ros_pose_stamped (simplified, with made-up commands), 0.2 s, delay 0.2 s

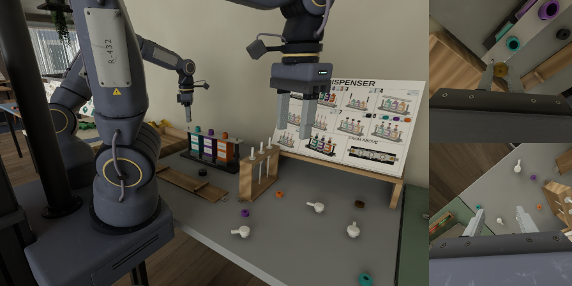R 272 -448 312, 0 0 -100, 50 87 0, 58. L 563 145 183, 0 -1 -100, -75 -66 0, 25. Base. Camera -163 -608 444, 72 60 -35, 63 -77 -2
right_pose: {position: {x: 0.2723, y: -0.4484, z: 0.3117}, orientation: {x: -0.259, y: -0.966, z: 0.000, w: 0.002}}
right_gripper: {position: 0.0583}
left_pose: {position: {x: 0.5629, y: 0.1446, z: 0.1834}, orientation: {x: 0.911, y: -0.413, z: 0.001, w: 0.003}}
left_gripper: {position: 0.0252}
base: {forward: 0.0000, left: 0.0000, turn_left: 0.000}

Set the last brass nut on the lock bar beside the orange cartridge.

right_pose: {position: {x: 0.2722, y: -0.4485, z: 0.3117}, orientation: {x: -0.259, y: -0.966, z: 0.000, w: 0.003}}
left_pose: {position: {x: 0.5739, y: 0.1590, z: 0.1878}, orientation: {x: 0.923, y: -0.384, z: 0.000, w: -0.001}}
left_gripper: {position: 0.0142}
base: {forward: 0.0001, left: -0.0001, turn_left: 0.000}
